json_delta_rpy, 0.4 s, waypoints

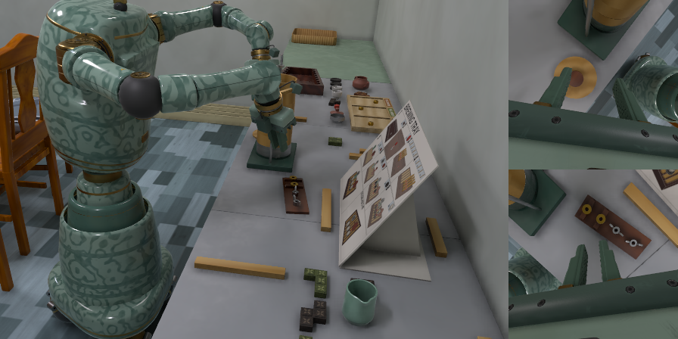R 603 -198 149, 22 32 -92, 82 -57 0, 18. L 512 194 156, 16 -35 -92, -91 -42 1, 60. Base. Camera 674 -1311 618, -11 89 -44, 99 14 4

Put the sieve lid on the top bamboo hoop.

{"right": {"position": {"x": 0.1, "y": 0.1, "z": -0.2}}, "left": {"position": {"x": 20.1, "y": 28.7, "z": -93.4}, "rotation": {"roll": 0.1, "pitch": 0.0, "yaw": -12.4}}, "base": {"forward": 0.0, "left": 0.1, "turn_left": 0.0}}
